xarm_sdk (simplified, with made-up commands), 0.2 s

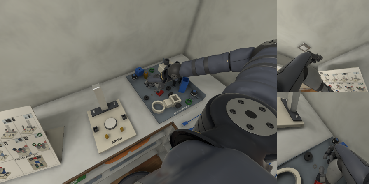R 438 -439 55, -1 -1 -100, 97 25 -1, 13, tips 17 27 106, 18 67 108, 6 43 74, -10 41 66, -21 39 59. L 550 200 443, 0 0 -100, -100 0 0, 96, tips 15 12 123, 21 -106 124, 4 -106 125, -13 -107 122, -28 -104 102. Base. Head -40 50. Camera 109 -50 644, 49 -41 -77, -64 -76 0
right.set_servo_cartesian([437.6, -439.0, 54.8, -179.4, 0.2, 104.7])
right.set_gripper_position(116)
right.move_thumb(17.3, 26.9, 106.5)
right.move_index(17.5, 66.6, 107.8)
right.move_middle(5.9, 43.4, 74.2)
right.move_ring(-9.6, 40.6, 65.7)
right.move_little(-21.2, 38.6, 59.2)
left.set_servo_cartesian([550.2, 200.0, 443.2, 180.0, 0.0, -90.0])
left.set_gripper_position(850)
left.move_thumb(15.1, 12.0, 123.1)
left.move_index(21.1, -105.7, 124.2)
left.move_middle(4.0, -106.2, 125.3)
left.move_ring(-12.5, -106.9, 121.6)
left.move_little(-28.1, -104.4, 102.2)
base.move(0.0, 0.0, 0.0)
head.move(-40.1, 50.4)

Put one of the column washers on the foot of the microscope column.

right.set_servo_cartesian([435.7, -438.5, 45.7, -179.8, -0.1, 106.2])
right.set_gripper_position(118)
right.move_thumb(17.4, 27.1, 106.4)
right.move_index(17.7, 67.0, 107.6)
right.move_middle(5.8, 43.5, 74.1)
right.move_ring(-9.6, 40.6, 65.4)
right.move_little(-21.0, 38.6, 59.1)
left.set_servo_cartesian([550.1, 200.0, 443.3, 180.0, 0.0, -90.0])
head.move(-40.1, 50.2)
